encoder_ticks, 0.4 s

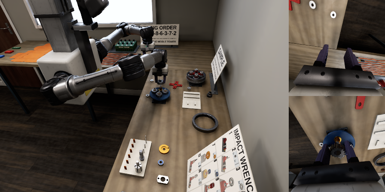R joints 105 -11 -108 76 -70 74 -9, 466 178 113, 0 0 -100, 100 1 0, 43. L joints 120 84 -108 131 100 -97 -43, 347 391 179, 0 0 -100, -100 0 0, 47. Torso joints 425. Base. Camera 623 -770 727, -22 76 -61, 97 22 -8
3243,1918,814,2908,1256,2885,1949,43,3414,3009,814,3537,3181,949,1554,47,425,0,0,2048

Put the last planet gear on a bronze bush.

3235,1916,808,2906,1252,2884,1948,32,3415,3009,815,3537,3181,949,1554,47,425,0,0,2048
